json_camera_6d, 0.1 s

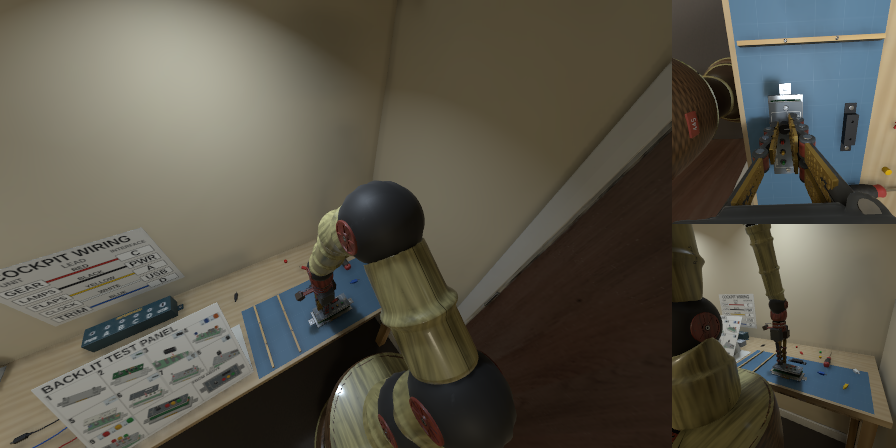R -47 326 868, 0 71 71, -49 -62 62, 16. Base. Camera 1771, 0 -71 -71
{"arm": {"position": [-0.047, 0.326, 0.868], "rotation": [-0.874, 0.343, -0.346, -0.487, -0.617, 0.618], "gripper": 0.016}, "base": [0.000, 0.000, 0.000]}

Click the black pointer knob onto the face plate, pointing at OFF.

{"arm": {"position": [-0.047, 0.327, 0.868], "rotation": [-0.874, 0.342, -0.346, -0.487, -0.618, 0.618], "gripper": 0.009}, "base": [0.000, 0.000, 0.000]}
